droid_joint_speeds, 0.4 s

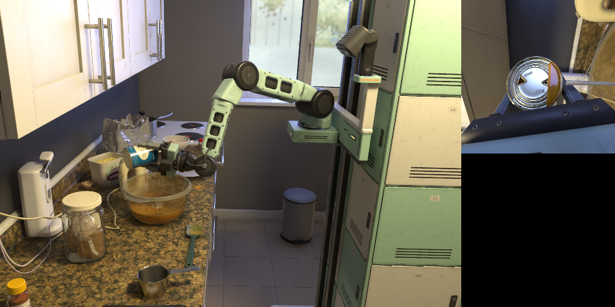R joints -30 67 12 90 -142 85 52, 865 187 1153, 99 -11 13, 10 -27 -96, 72. Torso joints 876. Camera 583 1480 1592, -2 -95 -31, -100 1 3

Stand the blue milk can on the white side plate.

[0.01, -0.08, 0.02, 0.01, 0.18, -0.44, -0.46, 0.44, 0.000]
